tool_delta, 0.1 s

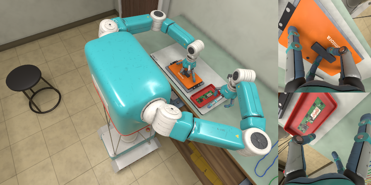R 474 787 438, -3 100 -1, 51 0 -86, 64, tips 0 -39 123, 96 0 108, 0 38 123, -96 0 108. L 326 841 673, 1 100 0, -85 1 -53, 21, tips 0 16 122, 85 0 118, 0 -18 122, -85 0 118. Base. Camera 889, 2 85 52, 100 -3 0

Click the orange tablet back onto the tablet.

R500500500500500500499t500500500i499500500m500500500r501500501 L499500494500500500502t500502500i501500500m500498500r499500500 B500500500
